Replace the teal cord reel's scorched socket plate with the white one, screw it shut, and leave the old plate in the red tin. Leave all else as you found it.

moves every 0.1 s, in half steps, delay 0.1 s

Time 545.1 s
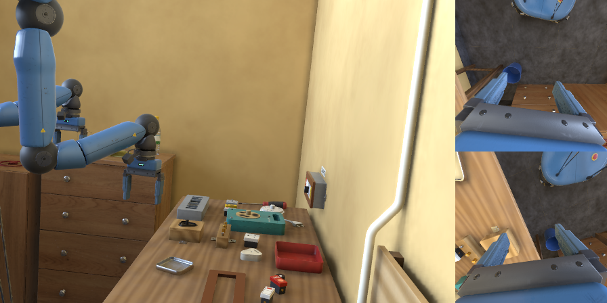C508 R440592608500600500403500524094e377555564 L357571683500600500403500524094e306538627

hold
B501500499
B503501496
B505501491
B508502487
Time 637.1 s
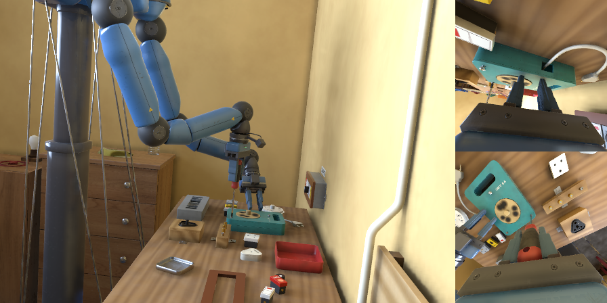C508 R511577649499600501455500411033e445536609 L534608676513570430598499518030e452539704

R502500499500612500500
R500500500500612500500
R500498500498614501500
R500498500498614501500
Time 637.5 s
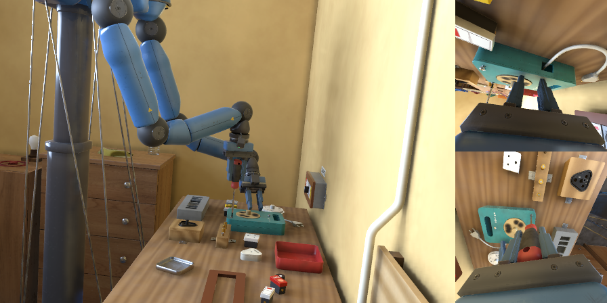C508 R512577649500600501401500487033e445536609 L534608676513570430598499518030e452539704

R500500500500612500500
R500500500500612500500
R500500500500612500500
R501498502500614500500
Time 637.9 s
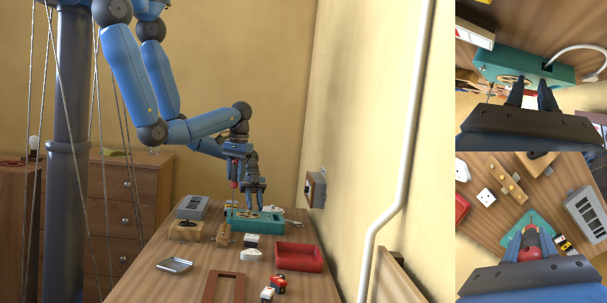C508 R512577649501600501426500567033e444536609 L534608676513570430598499518030e452539704

R500498500500614500500
R500500500500612500500
R500500500500612500500
R500500500500614500500
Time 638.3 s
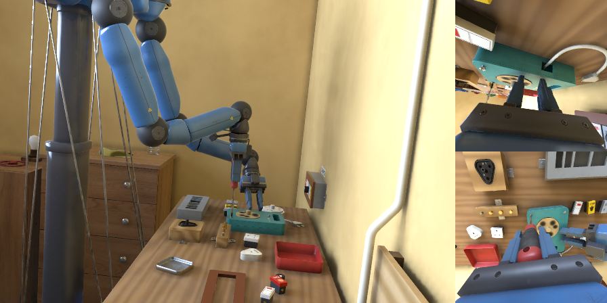C508 R512577649501600500504500600033e444536609 L534608676513570430598499518030e452539704

R500500500500614500500
R500498500500612500500
R500498500500612500500
R500500500500606500500
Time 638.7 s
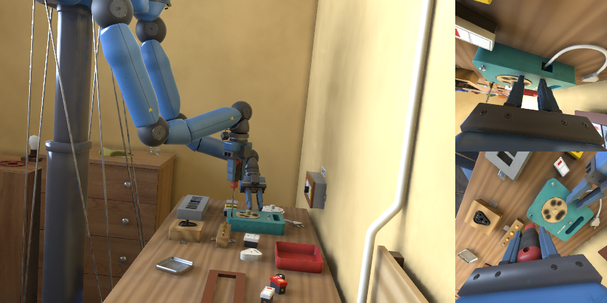C508 R512577649500600499579500562033e445536609 L534608676513570430598499518030e452539704

R502504499500566500500
R502506499500514500500
R500504500500454500500
R500502500502408499500
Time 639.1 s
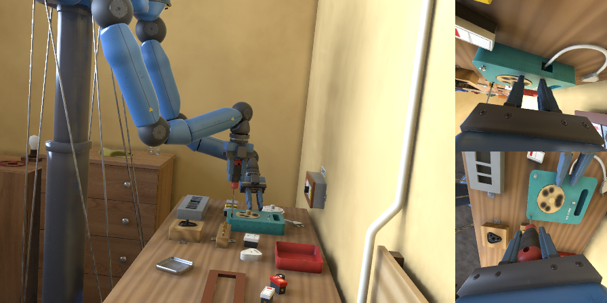C508 R512577649500600499594501533033e445536609 L534608676513570430598499518030e452539704

R500502500502390499500
R500502500500386500500
R500502500500386500500
R500502500500386500500
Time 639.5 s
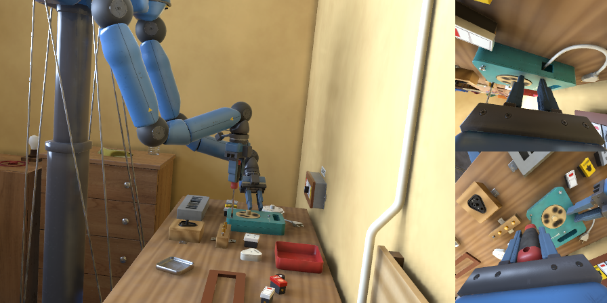C508 R512577649501600500540500592033e444536609 L534608676513570430598499518030e452539704

R500502500500386500500
R500502500500386500500
R500502500500386500500
R500502500500386500500
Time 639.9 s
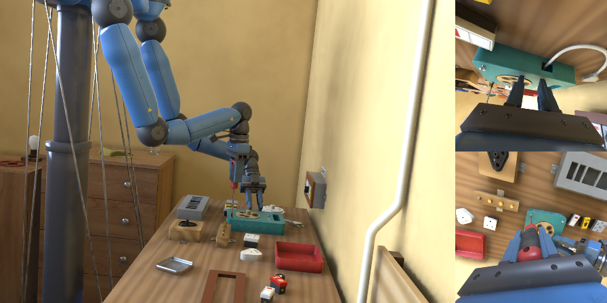C508 R512577649501600501456500590033e444536609 L534608676513570430598499518030e452539704

R500502500500386500500
R500504500499386498500
R500502500499386498500
R500502500500384500500
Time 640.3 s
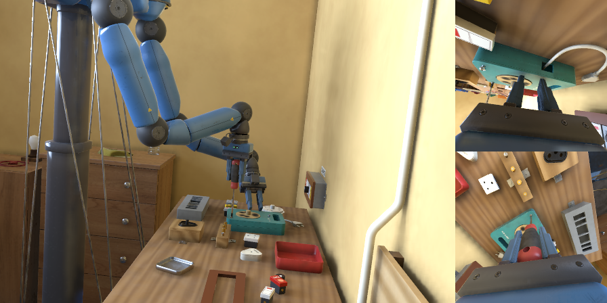C508 R511577649500600501403500524033e444536609 L534608676513570430598499518030e452539704

R502502499500386500500
R500504500500386500500
R500504500500386500500
R500502500500386500500
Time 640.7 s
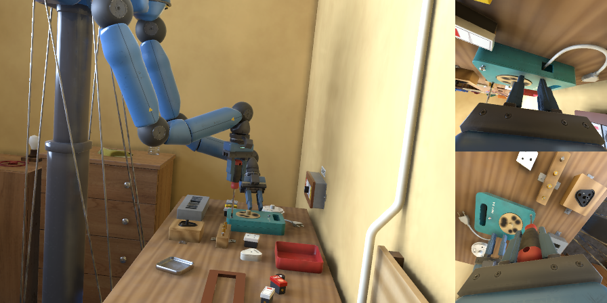C508 R511577649499600501419500441033e445536609 L534608676513570430598499518030e452539704

R499504498502386499500
R499504498502386499500
R502504499500388500500
R502502499500396500500
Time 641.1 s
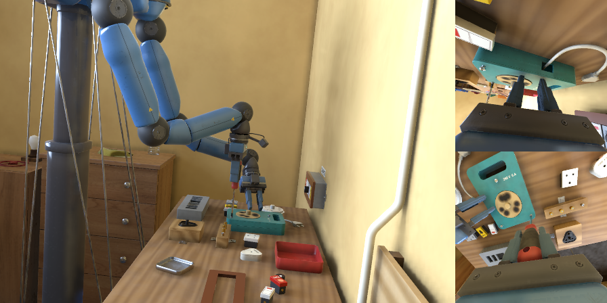C508 R511577649499600500483500402033e445536609 L534608676513570430598499518030e452539704

R500504500500436500500
R500504500500478500500
hold
hold
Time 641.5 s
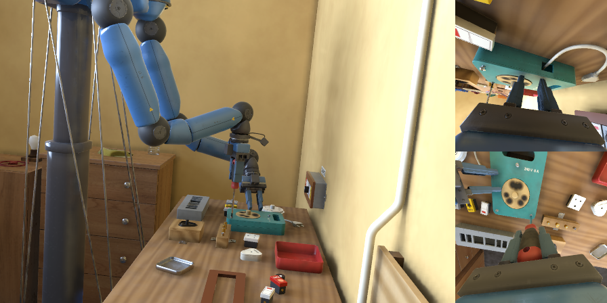C508 R511577649499600500533500405033e445536609 L534608676513570430598499518030e452539704

R500500500
R500496500500508500500
R500494500500548500500
R500496500500592500500
R500498500500610500500
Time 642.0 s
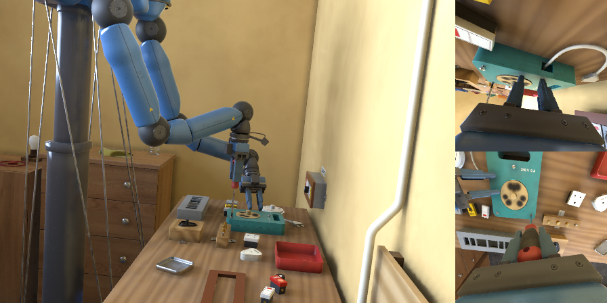C508 R511577649499600500517500401033e445536609 L534608676513570430598499518030e452539704

R501500502500612500500
R501500502500612500500
R500500500500614500500
R502498499500614500500
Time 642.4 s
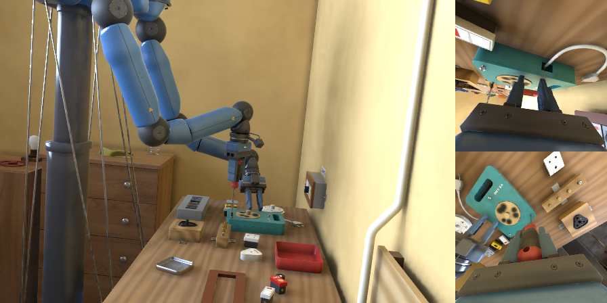C508 R511577649499600501437500422033e445536609 L534608676513570430598499518030e452539704

R502498499498612501500
R500500500498612501500
R500500500500612500500
R500498500500614500500
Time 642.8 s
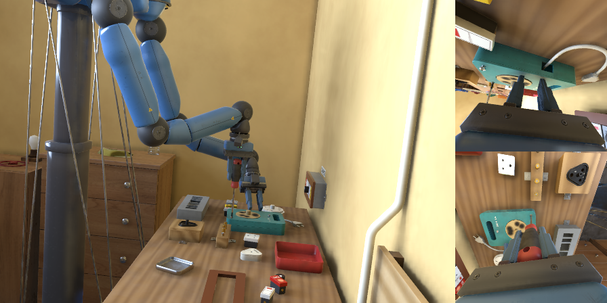C508 R512577649500600501401500487033e445536609 L534608676513570430598499518030e452539704

R500498500500614500500
R501500502500612500500
R500500500500612500500
R500500500500614500500
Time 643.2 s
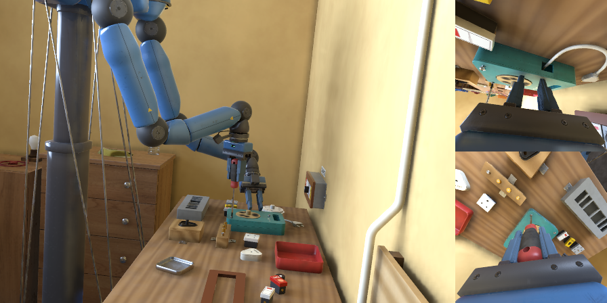C508 R512577649501600501434500575033e444536609 L534608676513570430598499518030e452539704

R500500500500614500500
R500498500500612500500
R500498500500612500500
R500500500500614500500
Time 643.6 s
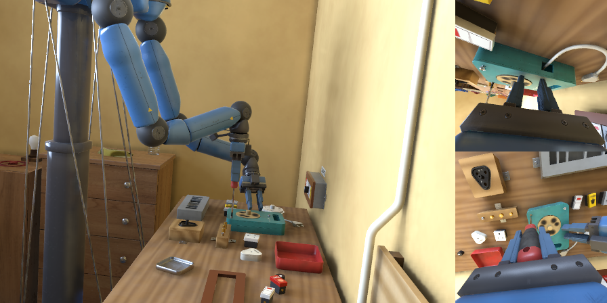C508 R512577649501600500515500599033e444536609 L534608676513570430598499518030e452539704

R500500500500614500500
R502500499500612500500
R502500499500604500500
R500502500500566500500
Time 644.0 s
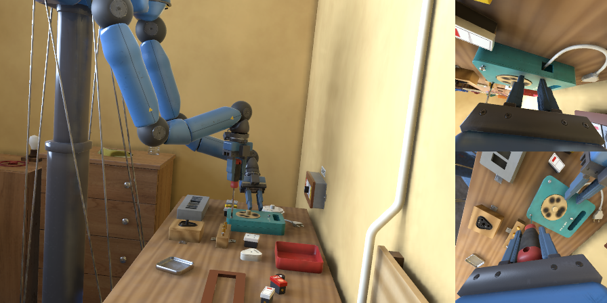C508 R512577649501600499579500561033e445536609 L534608676513570430598499518030e452539704

R500506500500514500500
R500506500500454500500
R500502500500410500500
R500502500500390500500
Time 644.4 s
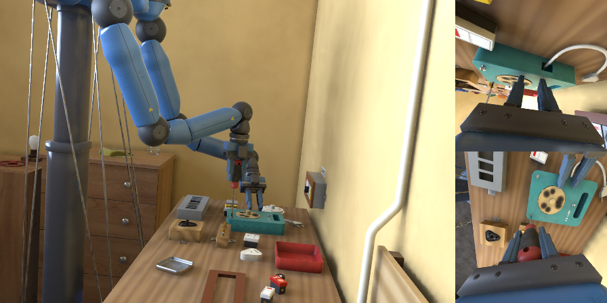C508 R512577649500600499591500541033e445536609 L534608676513570430598499518030e452538704

R500502500500386500500
R500502500500386500500
R500502500500386500500
R500502500500386500500
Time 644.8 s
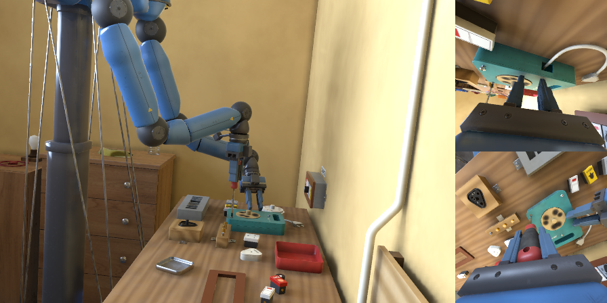C508 R512577649501600499530500595033e444536609 L534608676513570430598499518030e452539704

R500502500500386500500
R500502500500386500500
R500502500500384500500
R500502500500384500500
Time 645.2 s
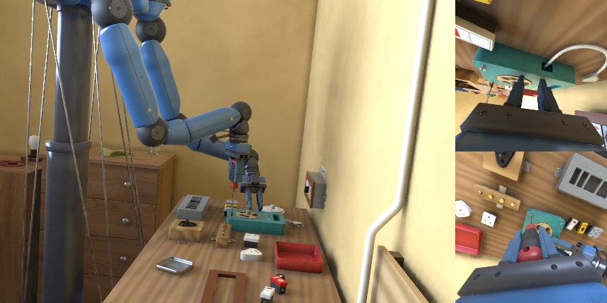C508 R512577649501600501456500590033e444536609 L534608676513570430598499518030e452539704

R500502500500386500500
R502502499500386500500
R502502499500386500500
R500502500500386500500
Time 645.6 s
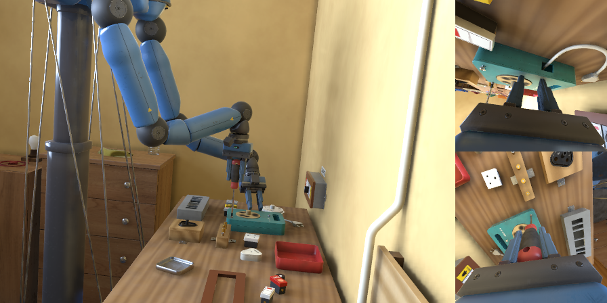C508 R511577649500600501403500524033e445536609 L534608676513570430598499518030e452539704

R500504500499386498500
R500502500500386500500
R502502499500386500500
R502502499500388500500
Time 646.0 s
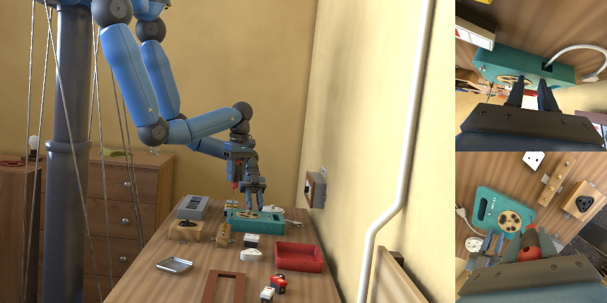C508 R511577649499600501426500432033e445536609 L534608676513570430598499518030e452539704

R500502500502388499500
R500502500502386499500
R500502500500394500500
R500502500500434500500
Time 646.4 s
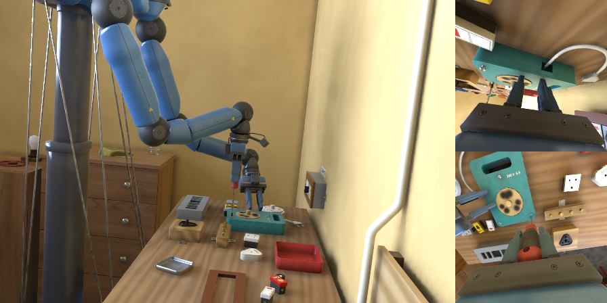C508 R511577649499600500504500400033e445536609 L534608676513570430598499518030e452539704

hold
hold
R500504500500500500500
hold
R500502500
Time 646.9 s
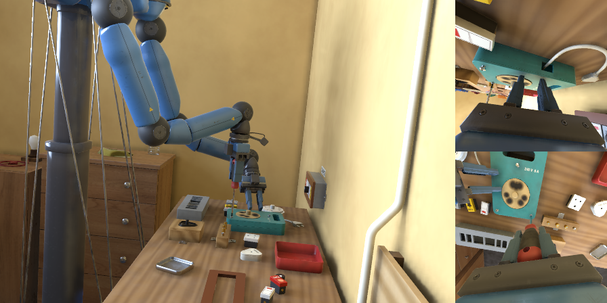C508 R511577649499600499533500406033e445536609 L534608676513570430598499518030e452539704

R500498500
R502496499500510500500
R502496499500550500500
R500496500500592500500
R500498500499610498500
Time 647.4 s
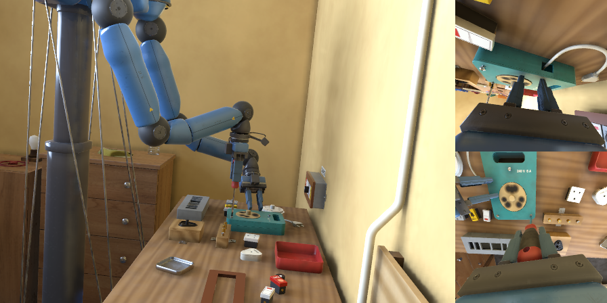C508 R512577649499600500517500401033e445536609 L534608676513570430598499518030e452539704

R500498500500612500500
R501498502500612500500
R501500502500612500500
R500500500500612500500
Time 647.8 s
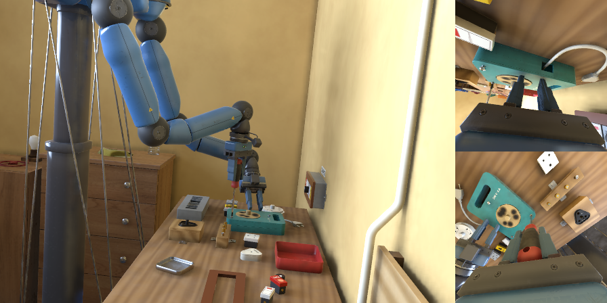C508 R512576649499600501429500430033e445536609 L534608676513570430598499518030e452539704

R500500500500614500500
R502500499500614500500
R502498499500612500500
R500498500500612500500
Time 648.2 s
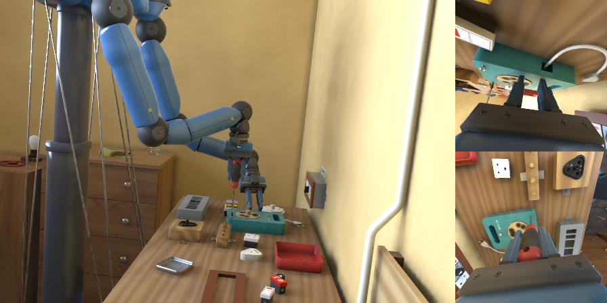C508 R512577649500600501400500509033e444536609 L534608676513570430598499518030e452539704

R500500500500614500500
R500500500500614500500
R500500500501614502500
R500500500500612500500
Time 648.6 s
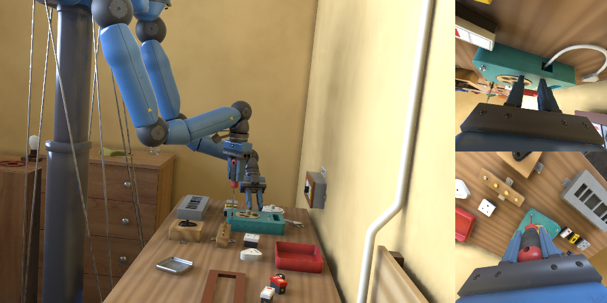C508 R512577649501600501434500575033e444536609 L534608676513570430598499518030e452539704

R500498500500612500500
R500498500500612500500
R500500500500614500500
R500500500500614500500
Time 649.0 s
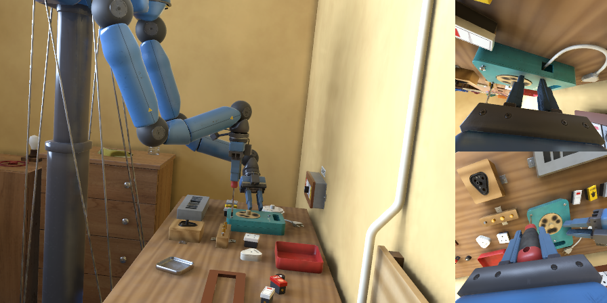C508 R512577649501600499525500597033e444536609 L534608676513570430598499518030e452539704

R500498500500614500500
R500498500500614500500
R500500500500604500500
R500504500500564500500
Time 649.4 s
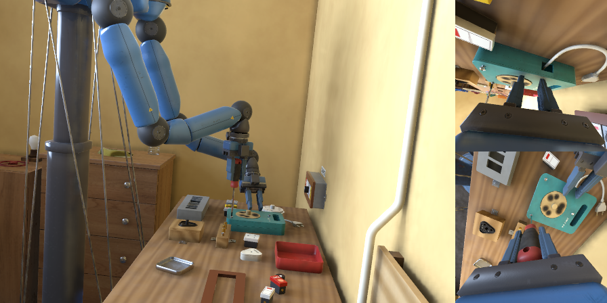C508 R511576649500600499590500543033e445536609 L534608676513570430598499518030e452539704

R500506500500514500500
R500506500500456500500
R500502500500408500500
R500502500500388500500
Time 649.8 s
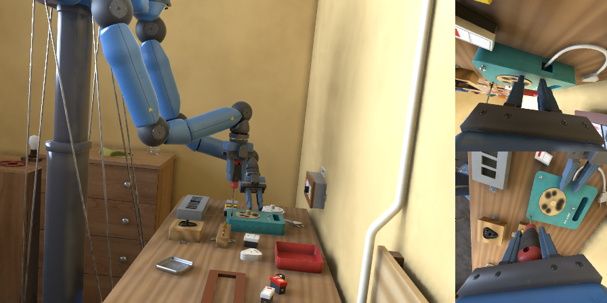C508 R512577649500600499587500549033e445536609 L534608676513570430598499518030e452538704

R500502500500386500500
R500502500500386500500
R502502499500386500500
R502502499500386500500
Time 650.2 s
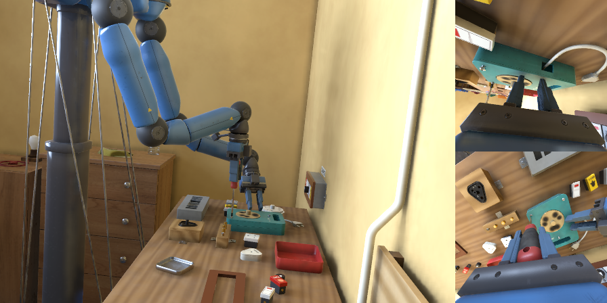C508 R512577649501600500519500598033e444536609 L534608676513570430598499518030e452539704

R501502502500386500500
R501502502500386500500
R500502500500386500500
R500502500500386500500
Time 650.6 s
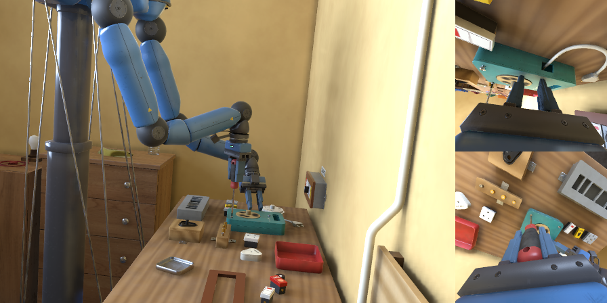C508 R512577649501600501437500578033e444536609 L534608676513570430598499518030e452539704

R500502500500386500500
R500502500500386500500
R500502500500386500500
R500502500500386500500
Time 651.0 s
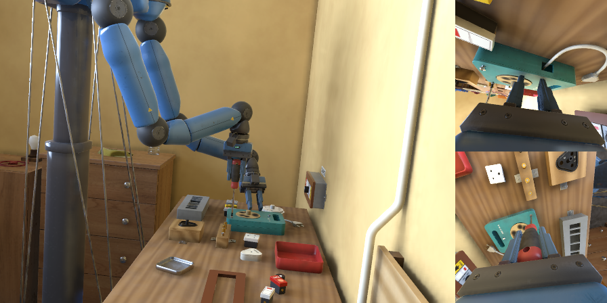C508 R512577649500600501400500502033e445536609 L534608676513570430598499518030e452539704

R500502500500386500500
R500502500500386500500
R500502500500386500500
R500502500500386500500
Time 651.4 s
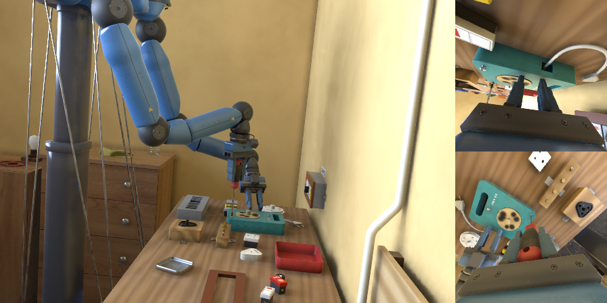C508 R511577649499600501426500433033e445536609 L534608676513570430598499518030e452539704

R502502499500386500500
R501502497502386499500
R499502498502394499500
R500502500500436500500
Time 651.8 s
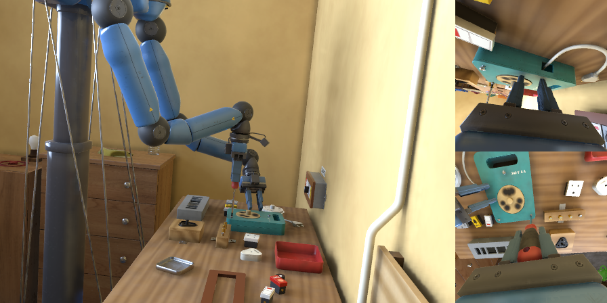C508 R511577649499600500504500400033e445536609 L534608676513570430598499518030e452539704

R501504502500478500500
hold
R500504500
R500502500
R500498500
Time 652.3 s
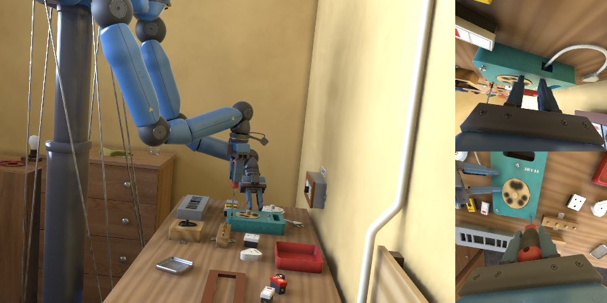C508 R511577649499600500533500406033e445536609 L534608676513570430598499518030e452539704

R500496500500508500500
R500496500500544500500
R501496502500584500500
R501498502500602500500
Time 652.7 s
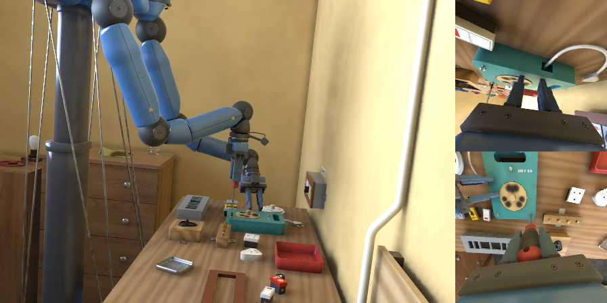C508 R511577649499600500510500400033e445536609 L534608676513570430598499518030e452539704

R502498499500604500500
R502500499500604500500
R500500500500604500500
R500500500498604501500
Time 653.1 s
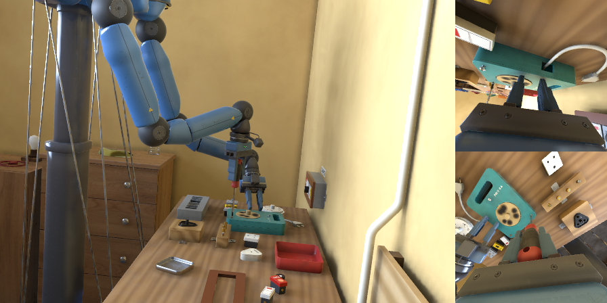C508 R512576649499600501435500424033e445536609 L534608676513570430598499518030e452539704

R500498500498604501500
R501498502500604500500
R500500500500604500500
R500500500500606500500
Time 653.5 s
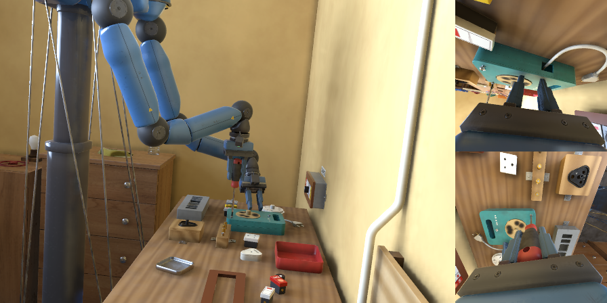C508 R512576649500600501400500493033e445536609 L534608676513570430598499518030e452539704

R500500500500606500500
R500500500500604500500
R500498500500604500500
R500498500500604500500
